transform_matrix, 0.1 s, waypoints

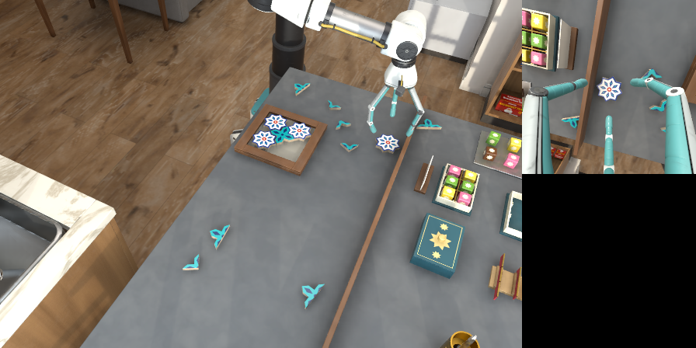R 526 -506 90, 11 -7 -99, -94 32 -13, 96, tips 0 -54 199, 47 27 200, -47 27 200. Base. Camera 564 -1480 967, -27 57 -78, 90 43 0
matrix: -0.328 -0.938 0.109 0.526 -0.944 0.322 -0.069 -0.506 0.030 -0.126 -0.992 0.090; gripper: 0.096; thumb: 0.000 -0.054 0.199; index: 0.047 0.027 0.200; middle: -0.047 0.027 0.200
base: 0.000 0.000 0.000

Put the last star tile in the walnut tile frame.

matrix: -0.664 -0.746 0.051 0.526 -0.747 0.664 -0.035 -0.503 -0.008 -0.061 -0.998 0.087; index: 0.047 0.028 0.200; middle: -0.048 0.027 0.200
base: 0.001 0.000 0.000
